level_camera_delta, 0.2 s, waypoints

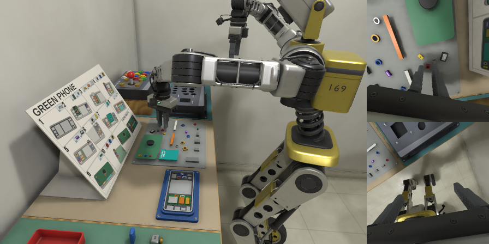R 227 224 1051, 0 100 0, 37 0 93, 110. L -76 466 850, 0 100 0, -86 0 50, 19. Base. Camera 496, 1 47 88, 100 -2 0

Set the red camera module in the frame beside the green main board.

R500500500 L501511500500500500500 B500500500
